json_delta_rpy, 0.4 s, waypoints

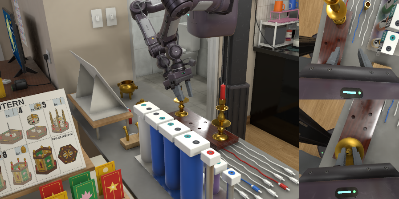R 216 77 127, -35 36 -87, 71 71 0, 17. L 242 256 213, -17 29 -94, 86 51 0, 50. Base. Camera 590 1446 733, -14 -91 -39, -98 17 -5

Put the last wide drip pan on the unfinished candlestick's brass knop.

{"right": {"position": {"x": -0.5, "y": -0.8, "z": -8.4}, "rotation": {"roll": -0.1, "pitch": 0.1, "yaw": 0.0}, "grip": 0.31}, "left": {"position": {"x": -0.1, "y": -0.2, "z": 0.0}, "rotation": {"roll": 0.1, "pitch": 0.0, "yaw": 0.0}}}
